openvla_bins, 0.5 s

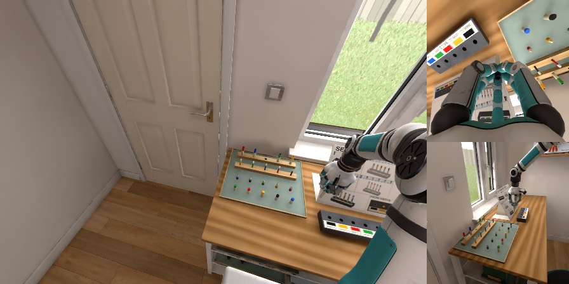R 483 194 769, 1 71 71, 13 -70 70, 9, tips 0 -12 146, 11 -4 146, 8 10 147, -8 10 147, -11 -4 147. Base. Camera 845, 0 -73 -68

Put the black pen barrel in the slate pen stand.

156 161 93 127 127 129 0 128 128 128 128 128 128 128 128 128 128 128 128 128 128 128 128 128 128
